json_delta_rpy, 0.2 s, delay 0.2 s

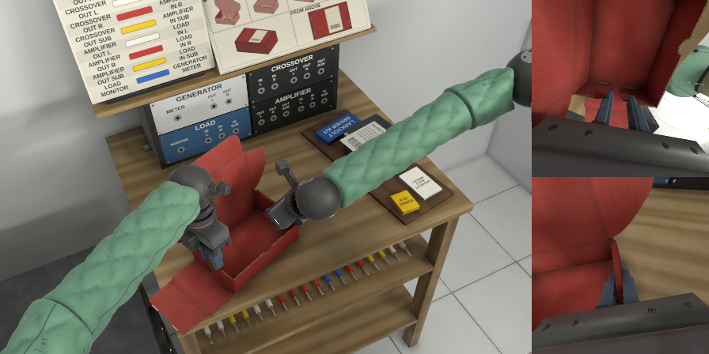R 794 -150 39, 67 -2 -74, 5 -100 7, 10. L 773 47 68, -9 0 -100, -100 -3 9, 24. Base. Camera 211 362 968, 52 -45 -73, -69 -72 -6

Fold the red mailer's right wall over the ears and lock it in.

{"right": {"position": {"x": -0.8, "y": 0.6, "z": -0.5}, "rotation": {"roll": 0.6, "pitch": 0.3, "yaw": 0.3}, "grip": 0.00}, "left": {"grip": 0.23}}
